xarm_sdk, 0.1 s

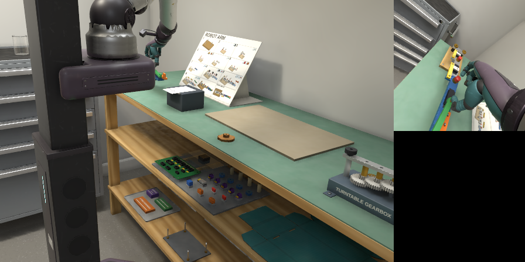R 473 565 977, 0 15 -99, 8 99 15, 39, tips 16 10 115, 15 84 116, 6 44 74, -10 40 66, -22 39 59. Base. Camera -328 -950 1301, 54 76 -36, 82 -57 4
arm.set_servo_cartesian([473.4, 564.7, 977.1, 171.6, -0.4, 175.7])
arm.set_gripper_position(344)
arm.move_thumb(15.6, 9.7, 115.1)
arm.move_index(15.0, 83.6, 115.7)
arm.move_middle(5.7, 43.5, 74.2)
arm.move_ring(-9.8, 40.1, 66.0)
arm.move_little(-21.6, 38.9, 59.4)
base.move(0.0, 0.0, 0.0)

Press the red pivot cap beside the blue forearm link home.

arm.set_servo_cartesian([473.9, 564.4, 975.6, 172.5, -0.5, 175.7])
arm.set_gripper_position(345)
arm.move_index(15.5, 83.3, 115.6)
arm.move_middle(5.7, 43.6, 74.3)
arm.move_ring(-9.8, 40.1, 66.1)
arm.move_little(-21.2, 38.9, 59.2)
base.move(0.0, 0.1, 0.0)
